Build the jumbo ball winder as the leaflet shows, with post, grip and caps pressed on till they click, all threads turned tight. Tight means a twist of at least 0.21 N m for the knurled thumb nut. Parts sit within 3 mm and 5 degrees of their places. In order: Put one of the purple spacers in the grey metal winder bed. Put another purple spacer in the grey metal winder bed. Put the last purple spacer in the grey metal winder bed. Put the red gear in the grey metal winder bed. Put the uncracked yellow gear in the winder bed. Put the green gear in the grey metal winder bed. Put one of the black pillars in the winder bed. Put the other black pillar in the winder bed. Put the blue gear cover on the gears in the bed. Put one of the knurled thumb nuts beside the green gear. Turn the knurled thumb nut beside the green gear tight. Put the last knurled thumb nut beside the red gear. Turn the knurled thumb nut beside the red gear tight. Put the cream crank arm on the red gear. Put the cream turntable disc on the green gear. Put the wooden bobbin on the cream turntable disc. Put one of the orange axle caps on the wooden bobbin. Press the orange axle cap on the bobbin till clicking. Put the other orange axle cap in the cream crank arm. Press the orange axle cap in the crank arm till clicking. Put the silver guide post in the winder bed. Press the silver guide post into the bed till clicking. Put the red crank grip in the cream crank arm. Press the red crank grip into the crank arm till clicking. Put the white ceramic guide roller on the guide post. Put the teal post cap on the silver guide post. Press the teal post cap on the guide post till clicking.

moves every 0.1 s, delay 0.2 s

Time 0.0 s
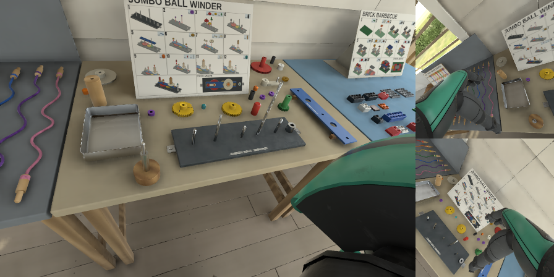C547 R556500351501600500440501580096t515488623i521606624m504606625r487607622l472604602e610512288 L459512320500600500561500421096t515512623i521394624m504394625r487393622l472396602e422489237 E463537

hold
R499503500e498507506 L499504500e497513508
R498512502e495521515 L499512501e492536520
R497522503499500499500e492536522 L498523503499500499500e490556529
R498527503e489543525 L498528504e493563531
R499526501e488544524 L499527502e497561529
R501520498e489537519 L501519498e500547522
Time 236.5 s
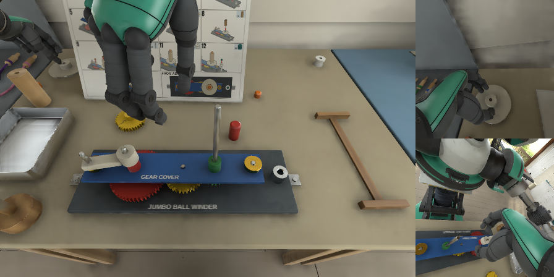C553 R491535292503600499446501416039t515520625i524574626m507574625r490541566l478539559e574506287 L386575384530594516550498414042t515482624i524425625m506424625r490460566l478461559e393534271 E500534

R539491502499519499500e542500476
R539491501499519500500
R539491501499519499500
R539491502499519499500
R538491502500519499500
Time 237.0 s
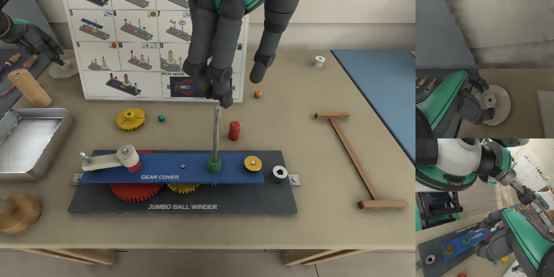C553 R510531293503600497421500439039t515520625i524574626m507574625r490541566l478539559e596507276 L386576385530594517551499414042t515482624i524425625m506424625r490460566l478461559e393534271 E500534

R539491502500520499500e529503469
R539491502499519499500e527504468
R539491502499519500500e523506470
R539492501499519500500e521508470
R539490502499519499500
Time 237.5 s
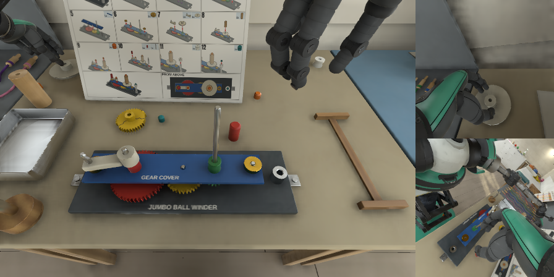C553 R529527295503600495405501469039t515520625i524574626m507574625r490541566l478539559e612509262 L386576385530594517551499414042t515482624i524425625m506424625r490460566l478461559e393535271 E500534

R539491501499519499500
R538491501499519499500
R539491502499519500500
R539491502499519500500
R539491502500519500500
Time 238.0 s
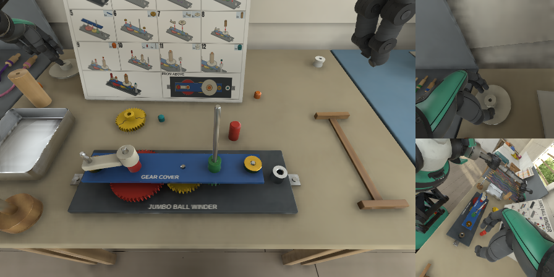C553 R549523296501600493400501502039t515520625i524574626m507574625r490541566l478539559e621514247 L386576385529594517551499414042t515482624i524425625m506424625r490460566l478461559e393534271 E500534

R539491501500519499500
R539491501499519499500
R539492502499519500500
R539491502499519500500
R539491502500519500500
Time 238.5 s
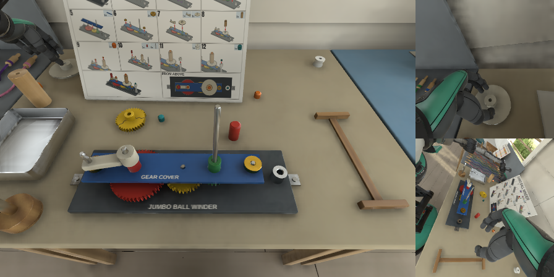C553 R568519297498600492406501535039t515520625i524574626m507574625r490541566l478539559e626519236 L386576385529594517551499414042t515482624i524425625m506424625r490460566l478461559e393534271 E500534

R539491501500519499500
R538491501500519499500
R538491501499519500500
R539491502499520500500
R539492501499520500500
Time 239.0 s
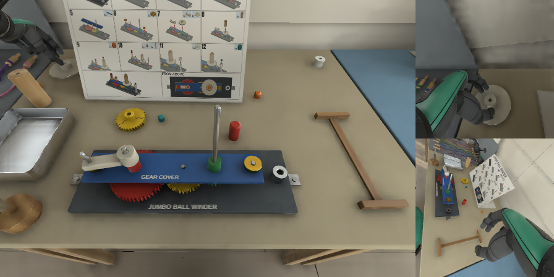C553 R588514298495600493424501564039t515520625i524574626m507574625r490541566l478539559e627522230 L386576385529594517551499414042t515482624i524425625m506424625r490460566l478461559e393534271 E500534

R539493501500519500500
R536496501500517500500
R532501501500513500500
R522504501500509499500
R511503501500504499500
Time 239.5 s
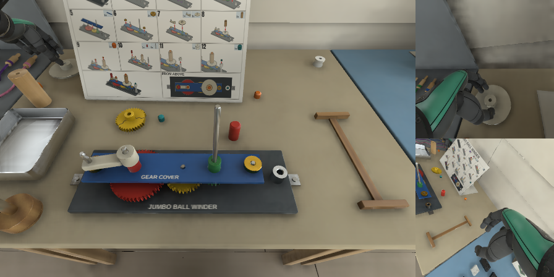C553 R607511299492599494449501586039t515520625i524574626m507574625r490541566l478539559e628524227 L386576385529594517551499414042t515482624i524425625m506424625r490460566l478461559e393534271 E500534

hold
hold
hold
L501506502
L502512504501501500500
